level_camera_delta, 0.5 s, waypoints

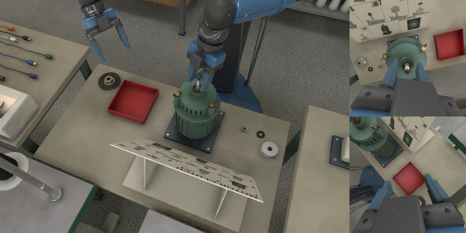R -209 611 600, 30 87 -40, -80 0 -59, 80. L 53 631 487, -18 97 -19, -71 0 70, 42. Base. Camera 914, -2 86 50, 100 3 0

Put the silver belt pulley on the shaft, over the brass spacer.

R500500500 L523469489500497500534 B500500500
